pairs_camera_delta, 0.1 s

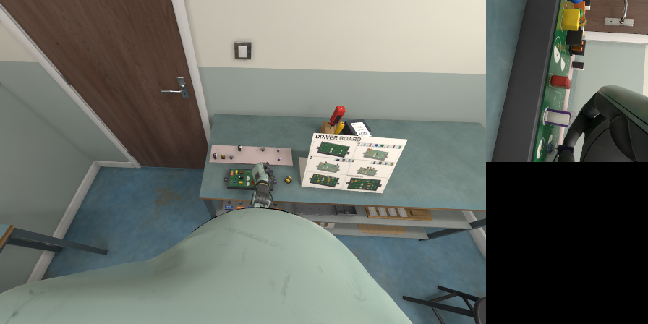R 142 49 1027, 65 -16 75, -59 -72 36, 0, tips 22 41 129, 24 67 131, 8 53 79, -13 51 70. Base. Camera 936, 0 -54 -84

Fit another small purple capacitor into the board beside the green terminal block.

position x=+0 y=+0 z=+0 grip=+1 thumb thumb_x=+1 thumb_y=+4 thumb_z=-2 index index_x=+0 index_y=-3 index_z=-1 middle middle_x=+0 middle_y=+0 middle_z=+0 ring ring_x=+0 ring_y=+0 ring_z=+0 | base forward=+0 left=+0 turn_left=+0.0
